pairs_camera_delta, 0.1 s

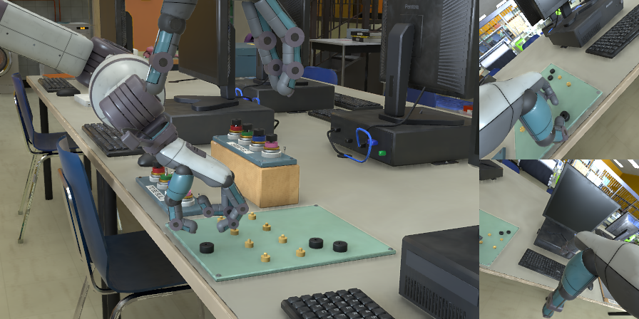R -22 -90 749, -1 97 23, 98 -4 19, 119, tips 21 -14 152, 30 130 154, 6 130 155. L -56 125 1171, 3 97 24, -100 5 -8, 17, tips 24 -32 133, 26 -85 135, 9 -54 92. Base. Camera 428, 1 -97 -23

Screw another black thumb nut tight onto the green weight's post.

R: position x=+0 y=+0 z=+0 | L: position x=+0 y=+6 z=+1 rotation rx=-0.3 ry=-0.3 rz=-0.1 grip=+1 thumb thumb_x=+1 thumb_y=+0 thumb_z=+0 index index_x=+0 index_y=+0 index_z=+0 middle middle_x=+0 middle_y=+0 middle_z=+0 | base forward=+0 left=+0 turn_left=+0.0
